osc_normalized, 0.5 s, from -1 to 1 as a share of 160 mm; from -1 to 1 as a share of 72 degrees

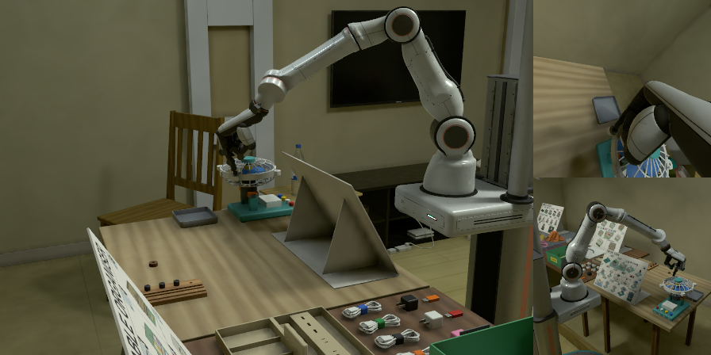R 660 -307 202, 0 0 -100, 76 -65 1, 0, tips 30 63 114, 25 66 176, 9 62 105, -14 57 94, -31 55 85. Base. Camera 1097 1403 631, -29 -92 -26, -95 31 -1

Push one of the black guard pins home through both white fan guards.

[0.000, -0.004, -0.019, 0.000, 0.000, 0.000, 1.00, 0.000, 0.000, 0.000, -0.005, 0.020, 0.005, 0.000, 0.000, 0.000, 0.000, 0.000, 0.000, 0.000, 0.000, 0.000, 0.000, 0.000, 0.000]
